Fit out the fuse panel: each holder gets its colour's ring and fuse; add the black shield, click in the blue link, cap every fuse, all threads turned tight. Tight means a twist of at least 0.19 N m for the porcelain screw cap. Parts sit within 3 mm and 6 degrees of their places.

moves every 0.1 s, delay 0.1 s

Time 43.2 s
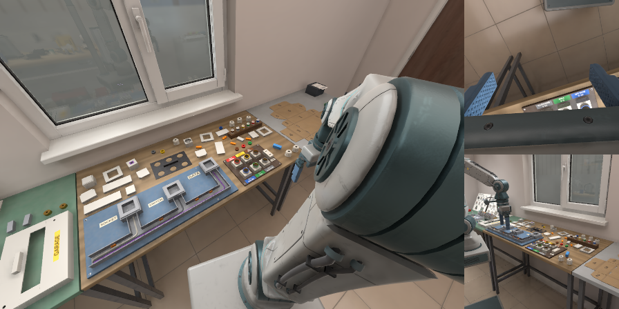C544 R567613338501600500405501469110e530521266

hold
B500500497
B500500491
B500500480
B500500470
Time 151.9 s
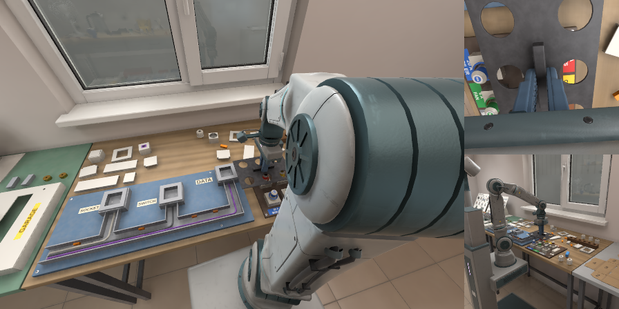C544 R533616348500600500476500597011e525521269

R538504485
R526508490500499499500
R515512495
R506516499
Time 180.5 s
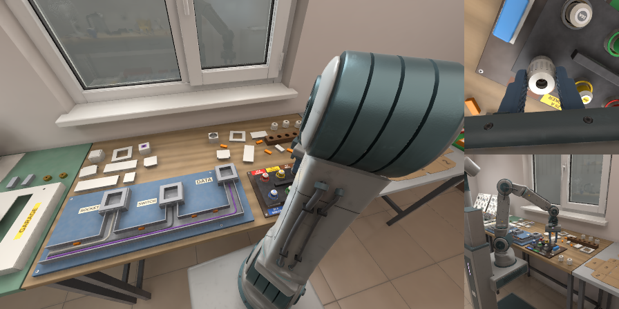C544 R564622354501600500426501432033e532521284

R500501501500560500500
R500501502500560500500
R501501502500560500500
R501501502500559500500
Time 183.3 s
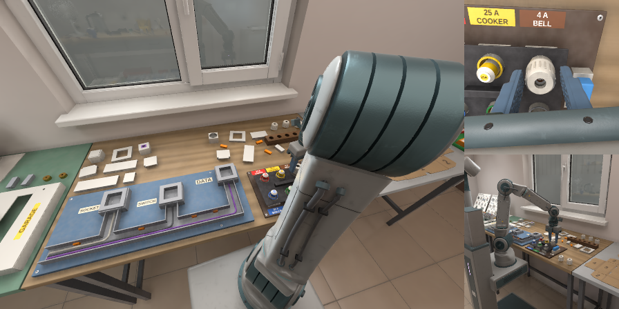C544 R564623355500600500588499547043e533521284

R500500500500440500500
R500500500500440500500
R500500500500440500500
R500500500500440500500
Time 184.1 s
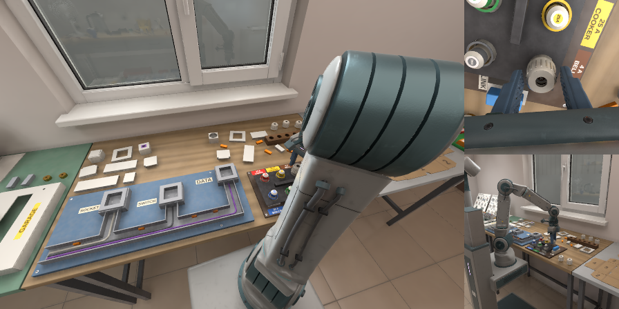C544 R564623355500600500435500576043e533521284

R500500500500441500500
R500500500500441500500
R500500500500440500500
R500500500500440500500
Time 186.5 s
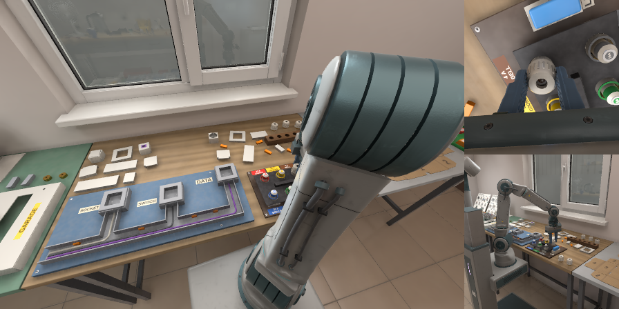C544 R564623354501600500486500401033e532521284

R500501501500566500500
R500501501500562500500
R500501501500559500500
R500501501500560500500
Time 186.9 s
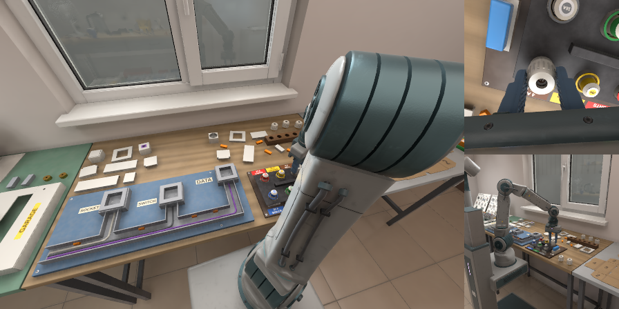C544 R564623354501600500413501450033e533521284

R501501501500560500500
R501501501500560500500
R501501501500560500500
R501501501500560500500
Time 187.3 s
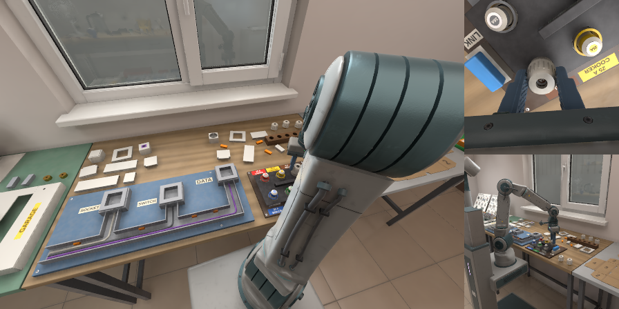C544 R564623354501600500407501537033e533521284

R501501501500560500500
R501501501500560500500
R501501501500560500500
R502501501500559500500
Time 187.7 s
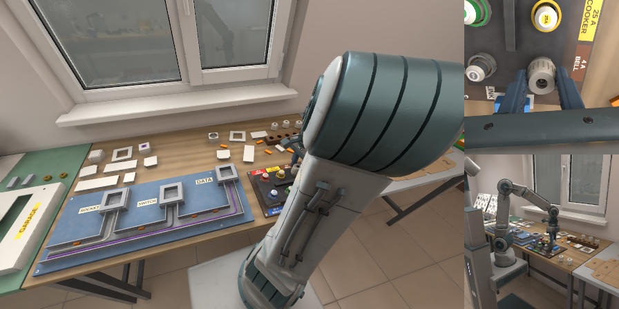C544 R564623354501600500471500596033e533521284

R502501501500559500500
R502501501500560500500
R502501500500560500500
R501501500500560500500
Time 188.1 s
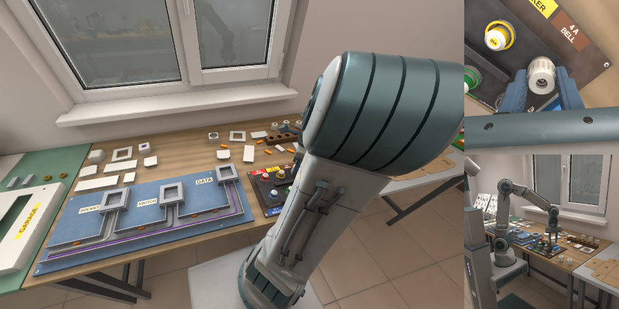C544 R564623355501600500556500583033e533522285

R501501500500560500500
R501501500500559500500
R501501500500541500500
R501500500500517500500
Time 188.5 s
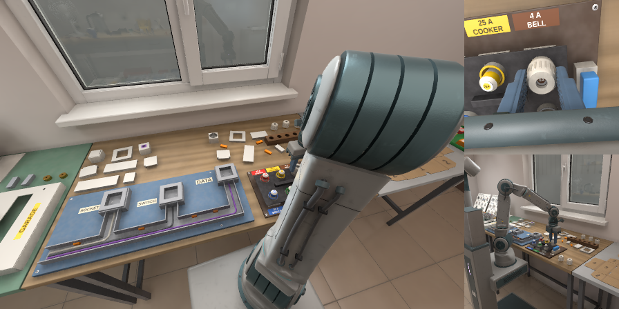C544 R564623355501600500599499513033e533522285

R501500500500505500500
hold
hold
R501500500500502500513
hold
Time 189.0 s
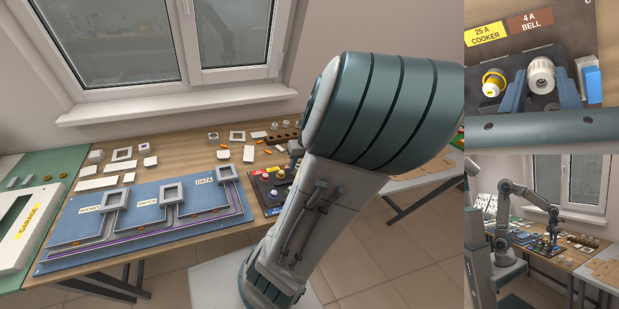C544 R564623355501600500600499508032e533522285

R500500500500501500500
R500493500500484500500
R500485500500463500500
R500483505500451500500
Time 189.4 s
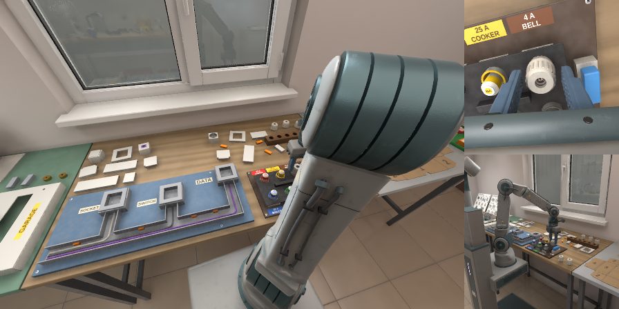C544 R564622355501600500599499516045e532521284

R501487511500447500500
R502493516500445500500
R503497518500442500500
R502498519499441500500
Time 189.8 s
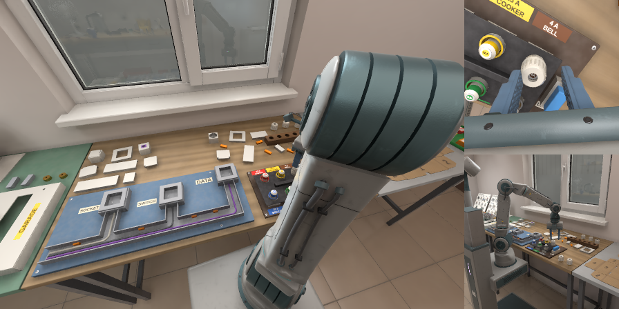C544 R565617359501600500559499580045e533522285

R502499519500441500500
R502499519500441500500
R503499519500441499500
R503500520501442499500e513504511
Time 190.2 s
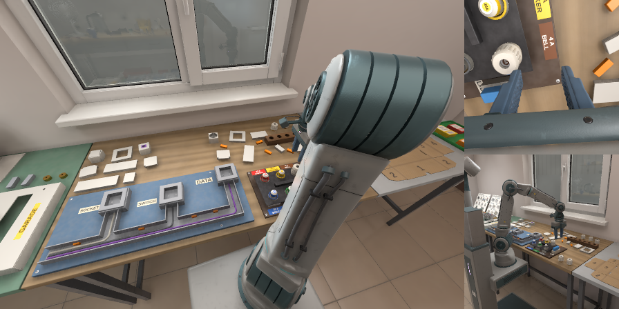C544 R566616367501600500475501597045e537523292

R503500520501442500500
R503500521501441500500
R502500523501442500500
R503500529501458500500
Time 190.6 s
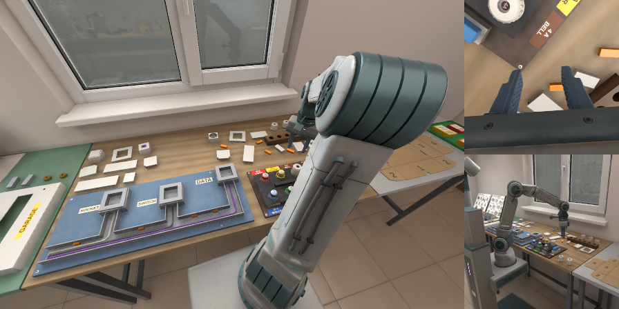C544 R567616376501600501409500542045e542525297

R505500536501478499500
R505501545502492499500
R506500552502498500500
R507500556502500500500
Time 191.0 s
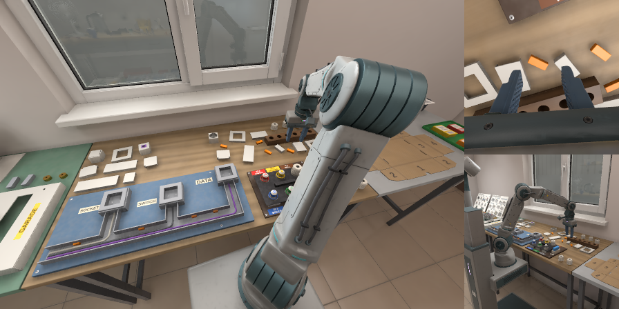C544 R569616391501600503400501502045e550530308

R507501557502500500500e517530543
R507500557503500500500e514534543
R508501557503501500500
R506504555
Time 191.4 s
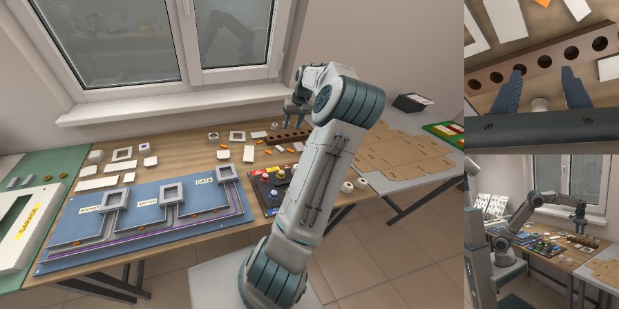C544 R572616416501600506400500502045e557544327

R506507553502500499500
R505513540
R503518524
R502513511
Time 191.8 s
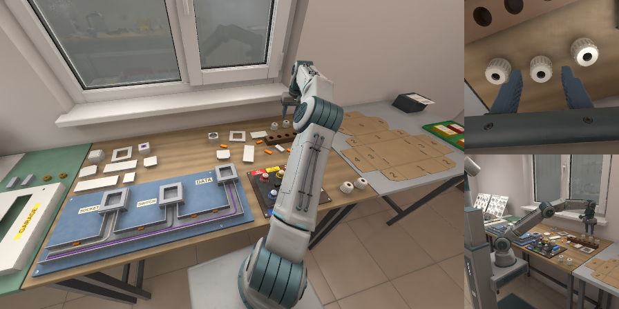C545 R575619437501600508400501502045e557564346

R501505504
hold
hold
R500507501
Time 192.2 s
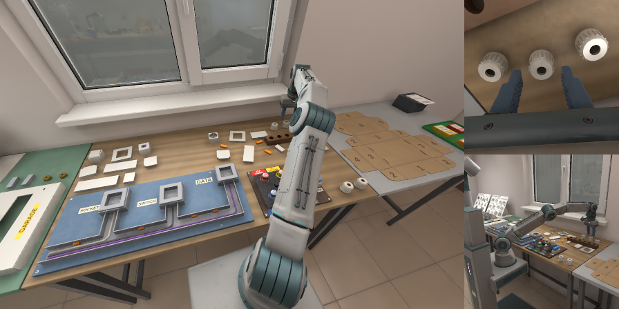C544 R576623440501600508400501502045e556568349

R501514502
R501518502
R500516501
R500512501
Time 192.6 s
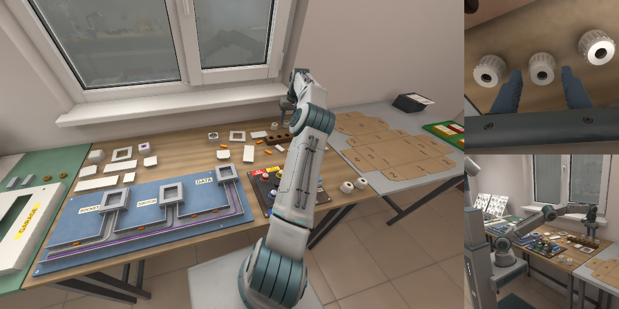C544 R576628441501600508400501502045e557569350

R500508501
R500505500
hold
hold
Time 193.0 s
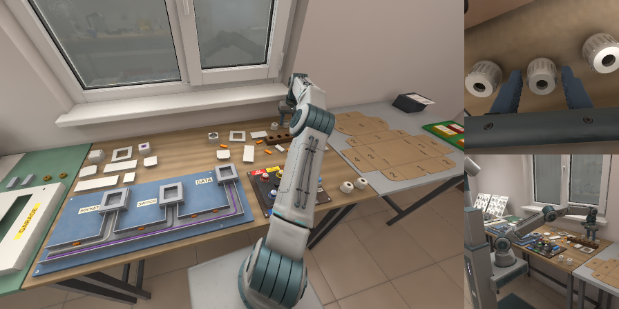C544 R576632441501600508400501502045e557570350

R500499500500500500460
R500499500500500500460
R500500500500500500460
R500500500500500500490
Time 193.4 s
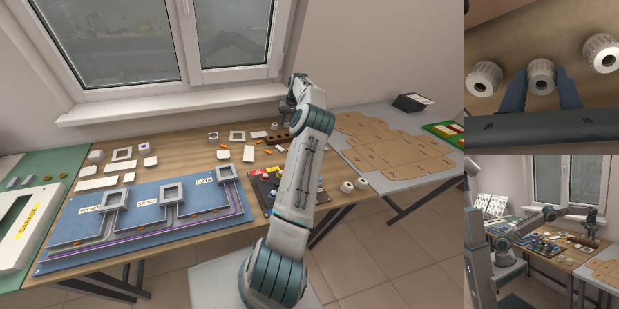C544 R576632441501600508400501502032e557570350

R500500500500500500490
R499500500500500500490
hold
hold
R500500500
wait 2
R500489500
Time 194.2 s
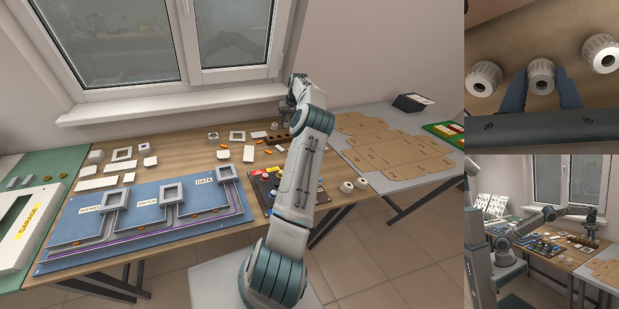C544 R576632441501600508400501502032e557570350

R500477499
R498465492
R495459484
R492463470
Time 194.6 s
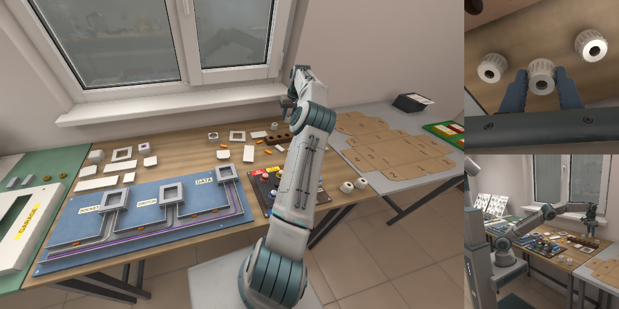C544 R575621439501600509400501502032e556567349

R488473458
R486485451500500501500e499450451
R485494448e497457450
R485499447
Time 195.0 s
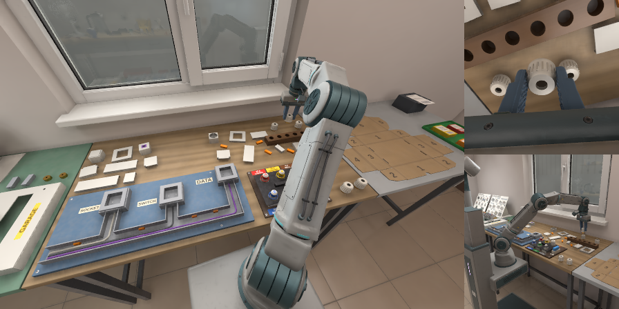C544 R570611421501600509400501502032e555547332

R484499447
R484500447
R485500447
R484500447
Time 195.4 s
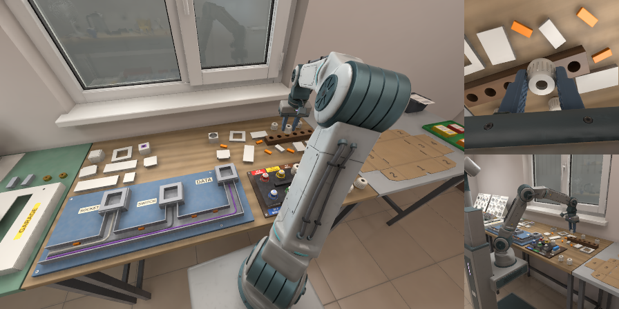C544 R562611398501600509400501502032e549532311

R484500447
R485500448
R486499450
R487500457
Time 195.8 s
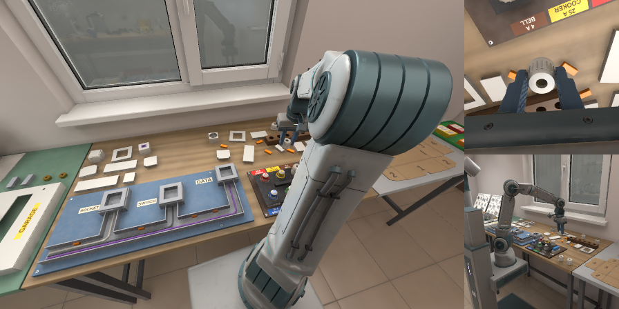C544 R556611375501600509400501502032e537523292

R490500465499497500500
R493501475499482500500
R494500483500466500500
R495500488500453500500
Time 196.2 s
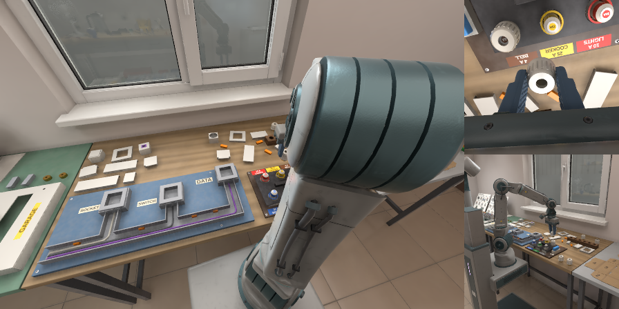C544 R552611361499600508401501483032e527521279

R496501490500446500500
R497501491500444500500
R497501491500443500500
R497501491500443500500
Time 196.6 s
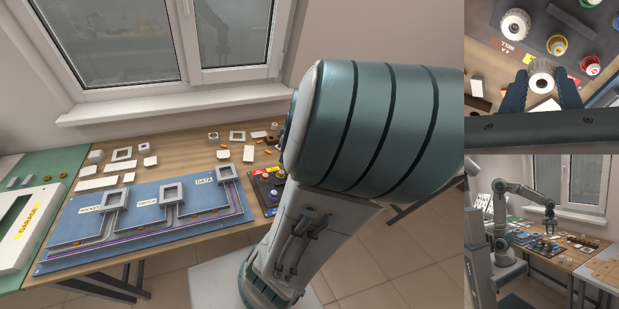C544 R550611357494600505443501418032e525521277

R498501490500443500500
R498502490500443500500
R498503491500443500500
R499505493500444500500
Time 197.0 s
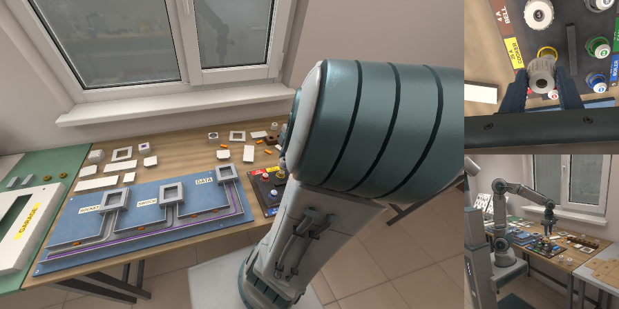C544 R549612353492600498525500403032e526521277

R499507494500449500500
R500505497500468500500
R500502499500488500500
R500500500
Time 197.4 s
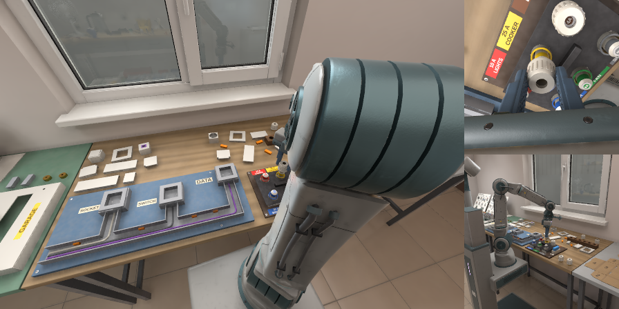C544 R548614351495600493575500434032e526521278

hold
hold
R499501500
R499502500
R499506500
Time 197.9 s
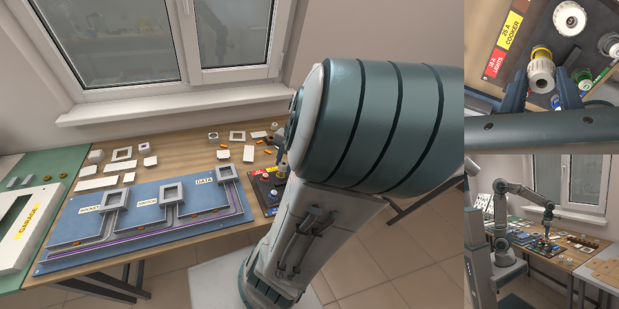C544 R548615351495600493576500434032e526521278

R500510500
R500511500
R499512500
R499510500
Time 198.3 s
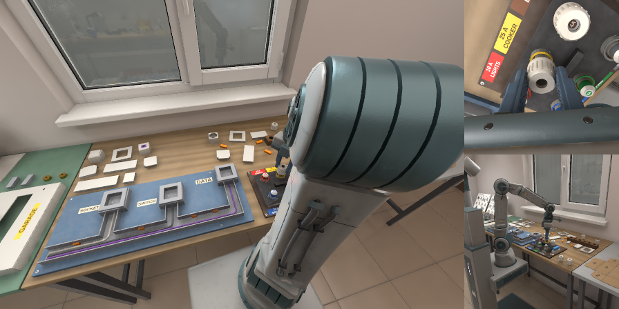C544 R548619351495600493576499434032e527521279

R499508500500504501500
R499504500500525500500
R499503500500547500500
R499503501500558500500
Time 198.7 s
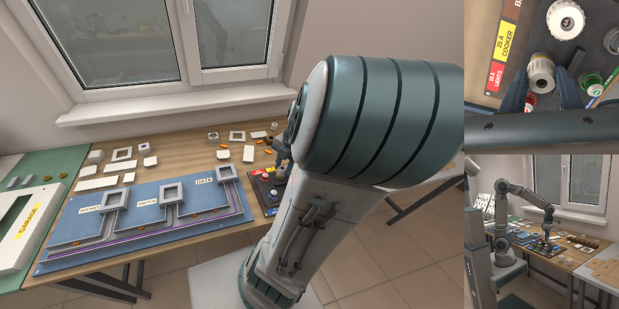C544 R548621351494600495557500418032e528521280

R499503501500560500500
R499503502500560500500
R499503502500560500500
R500503502500560500500e491500495
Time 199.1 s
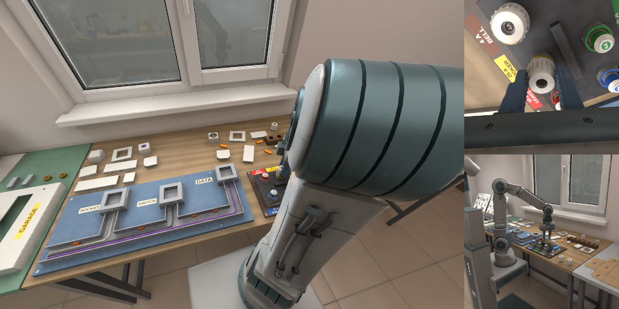C544 R548621351493600502473500404032e526521278

R500503503500561500500
R500503503500561500500
R501503503500560500500
R501503503500560500500
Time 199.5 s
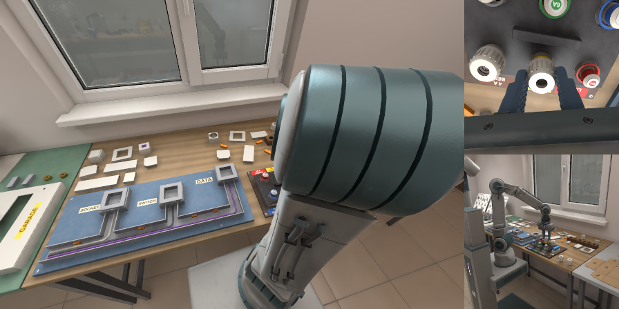C544 R548621351497600508408501461032e523521275

R502503503500560500500
R502503502500560500500
R502503502500561500500
R502503502500561500500
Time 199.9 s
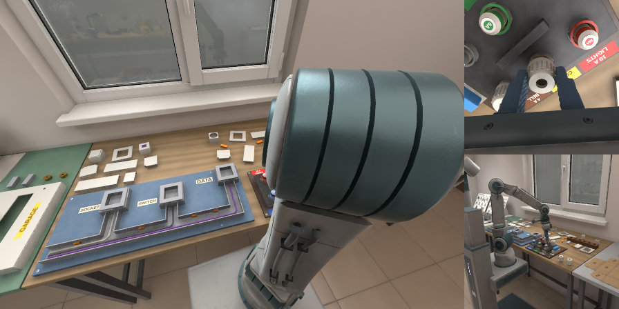C544 R548621351505600507412501547032e521521274

R502503501500560500500e500500508
R503503501500560500500
R503503500500561500500
R502503500500561500500
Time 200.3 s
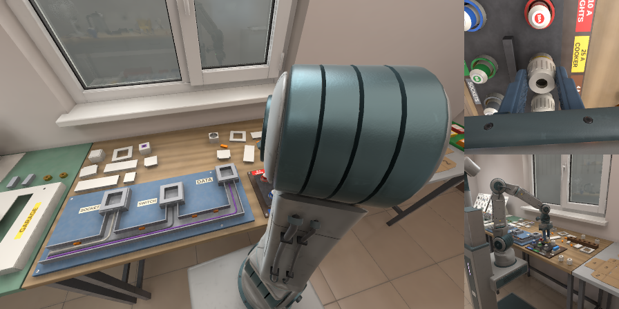C544 R549621351509600501481500598032e521521276

R502503500500560499500
R502503499500560500500
R501503499500560500500
R501503499499561500500
